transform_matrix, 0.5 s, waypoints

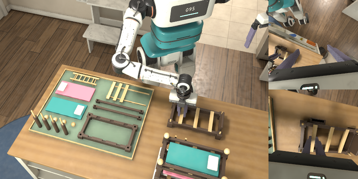R 492 -140 48, 5 9 -99, 56 82 10, 17. L 380 280 334, 0 0 -100, 0 100 0, 128. Base. Camera 1118 -607 1235, -57 19 -80, 31 95 0
right matrix: -0.825 0.563 0.049 0.492 0.565 0.821 0.088 -0.140 0.009 0.100 -0.995 0.048; gripper: 0.017
left matrix: -1.000 -0.001 0.000 0.380 -0.001 1.000 0.001 0.280 0.000 0.001 -1.000 0.334; gripper: 0.128
base: 0.000 0.000 0.000

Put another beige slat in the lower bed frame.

right matrix: -0.825 0.566 -0.003 0.493 0.566 0.825 0.000 -0.137 0.003 -0.002 -1.000 0.042; gripper: 0.008
left matrix: -1.000 -0.001 0.000 0.380 -0.001 1.000 0.000 0.280 0.000 0.000 -1.000 0.333
